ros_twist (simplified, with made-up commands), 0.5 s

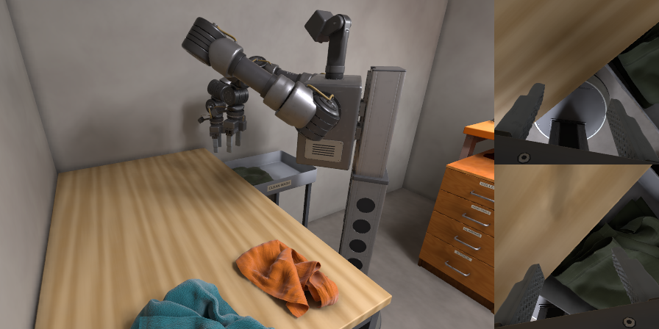R 576 -116 860, 0 0 -100, 24 -97 0, 73. L 406 73 948, 8 -5 -100, -5 -100 4, 67. Base. Camera -19 1055 1320, 32 -86 -39, -94 -35 0

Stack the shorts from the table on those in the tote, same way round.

right_twist: {linear: {x: -0.021, y: 0.006, z: -0.008}, angular: {x: 0.00, y: 0.00, z: -0.51}}
right_gripper: {position: 0.064}
left_twist: {linear: {x: -0.020, y: -0.136, z: -0.089}, angular: {x: 0.03, y: -0.10, z: -0.21}}
left_gripper: {position: 0.061}
cmd_vel: {linear: {x: 0.000, y: 0.000}, angular: {z: 0.000}}
